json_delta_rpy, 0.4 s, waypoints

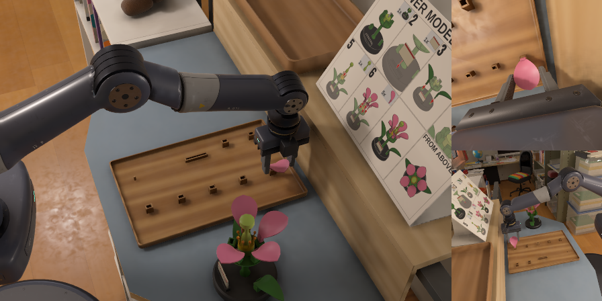R 717 99 65, -1 5 -100, 98 22 1, 51. Base. Camera 459 -800 1098, 10 68 -73, 99 -15 0

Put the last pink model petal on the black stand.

{"arm": {"position": {"x": 0.1, "y": -0.2, "z": 0.1}, "rotation": {"roll": -0.1, "pitch": 0.2, "yaw": 0.0}, "grip": 0.35}, "base": {"forward": 0.1, "left": 0.0, "turn_left": 0.0}}
